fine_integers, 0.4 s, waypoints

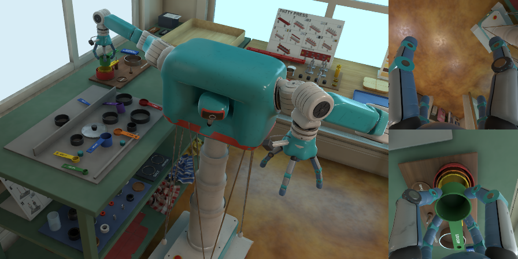R -230 -765 127, 2 0 -100, -75 -66 -1, 50, tips 0 -31 123, 32 0 123, 0 32 123, -33 0 123. L 421 370 366, 1 0 -100, 1 -100 0, 126, tips 0 73 123, 73 0 123, 0 -73 123, -73 0 123. Base. Camera 1174 441 987, -74 -34 -58, -47 88 7
-22953,-76486,12672,-28527,12940,-203,5032,0,-3149,12289,3152,0,12310,0,3222,12318,-3269,0,12298,42127,37023,36644,-31395,-126,-110,12610,0,7272,12312,7279,0,12309,0,-7278,12309,-7279,0,12309,0,0,0

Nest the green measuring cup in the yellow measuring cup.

-22840,-76531,12212,-28611,12845,-129,3559,0,-2249,12089,1833,0,11892,-200,1822,11918,-1806,0,11867,42113,37031,36646,-31395,-126,-100,12610,0,7273,12312,7281,0,12308,0,-7278,12309,-7280,0,12308,17,-1,0
